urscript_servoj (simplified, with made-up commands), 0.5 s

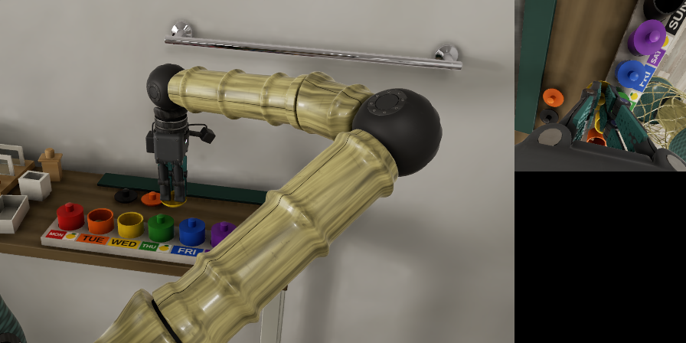R joints 130 43 59 113 -64 -79 -35, 658 -165 103, 1 0 -100, -100 -8 -1, 10. Torso joints 418. Camera -300 -463 714, 87 11 -49, 16 -99 5
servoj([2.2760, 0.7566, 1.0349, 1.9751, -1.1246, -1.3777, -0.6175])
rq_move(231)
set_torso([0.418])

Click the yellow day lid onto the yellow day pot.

servoj([2.2768, 0.6584, 1.0706, 2.0459, -1.0906, -1.3157, -0.4706])
rq_move(255)
